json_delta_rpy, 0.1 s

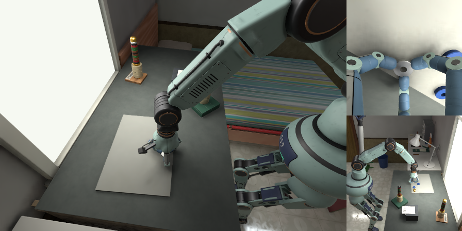R 519 158 7, 0 0 -100, 34 -94 0, 26, tips 0 -22 131, 18 10 131, -18 10 131. Base. Camera 445 460 573, 12 -66 -74, -97 -24 5

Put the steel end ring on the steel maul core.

{"arm": {"grip": 0.07}}
